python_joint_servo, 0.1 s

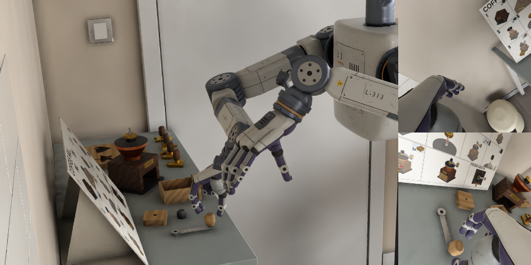R joints 73 3 -93 89 44 -110 127, 519 28 56, 0 0 -100, 71 -71 0, 42, tips 15 18 124, 24 75 125, 6 75 125, -10 40 66, -21 39 59. L joints 72 82 -55 117 75 -76 35, 501 382 271, 0 0 -100, -100 0 0, 96, tips 15 12 123, 21 -106 124, 4 -106 125, -13 -107 122, -28 -104 102. Torso joints 682. Camera 842 1465 747, -20 -93 -31, -97 23 -6
right.servo_j([1.270, 0.057, -1.624, 1.546, 0.771, -1.918, 2.224])
right.gripper.move(0.042)
right.move_thumb(0.015, 0.018, 0.124)
right.move_index(0.024, 0.075, 0.125)
right.move_middle(0.006, 0.075, 0.125)
right.move_ring(-0.010, 0.040, 0.066)
right.move_little(-0.021, 0.039, 0.059)
left.servo_j([1.261, 1.425, -0.963, 2.046, 1.301, -1.326, 0.614])
left.gripper.move(0.096)
left.move_thumb(0.015, 0.012, 0.123)
left.move_index(0.021, -0.106, 0.124)
left.move_middle(0.004, -0.106, 0.125)
left.move_ring(-0.013, -0.107, 0.122)
left.move_little(-0.028, -0.104, 0.102)
torso.move(0.682)

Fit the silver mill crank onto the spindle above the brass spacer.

right.servo_j([1.271, 0.053, -1.670, 1.527, 0.781, -1.873, 2.248])
right.gripper.move(0.043)
right.move_ring(-0.010, 0.040, 0.067)
right.move_little(-0.021, 0.039, 0.060)
